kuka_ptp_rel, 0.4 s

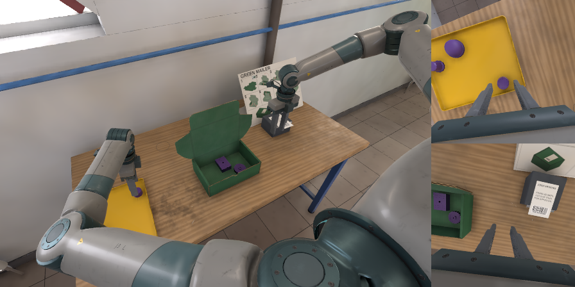R joints 105 40 -124 105 -85 64 -118, 592 -243 145, 0 0 -100, -1 -100 0, 40. L joints 62 45 -67 77 63 -90 106, 684 417 59, 2 12 -99, 98 -22 0, 60. Torso joints 768. Base. Camera 91 336 762, 64 -33 -70, -48 -88 -3

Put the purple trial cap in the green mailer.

R: PTP_REL {A1 0.01, A2 0.03, A3 -0.01, A4 0.06, A5 -0.03, A6 -0.01, A7 0.04}
L: PTP_REL {A1 -1.77, A2 -1.06, A3 -0.23, A4 -2.03, A5 -1.48, A6 2.20, A7 -0.46}
